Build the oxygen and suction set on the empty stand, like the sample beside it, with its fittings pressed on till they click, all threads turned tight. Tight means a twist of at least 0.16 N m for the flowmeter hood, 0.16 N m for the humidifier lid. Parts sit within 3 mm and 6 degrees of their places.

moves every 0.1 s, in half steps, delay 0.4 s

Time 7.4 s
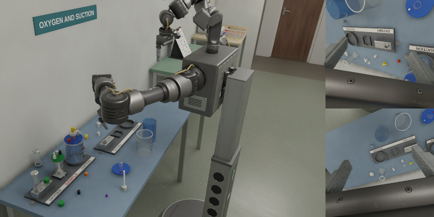C528 R508625633500600500452500412110e551543683 L448691572518588545436545437110e460625485

L494502476477510512500e482452533
L492500472479508511500e488456531
L490496473481508511500e492456527
L490494473483506511500e495460522
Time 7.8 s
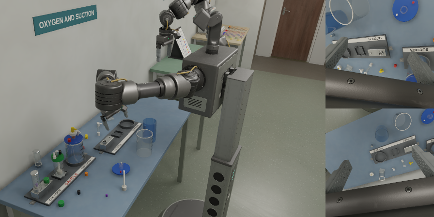C528 R508625633500600500452500412110e552544683 L451695571515595528427529438110e454617493

L490494475485504511500e497466520
L490494477487504509500e499470516
L493494480488502507500e499474514
L493494484492502507500e501480510
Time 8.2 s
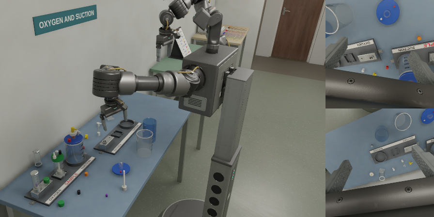C528 R508625633500600500452500412110e551543684 L449695565508599512421514440110e451608499

L495496490494502504500e500486506
L498498494e500492504
hold
hold
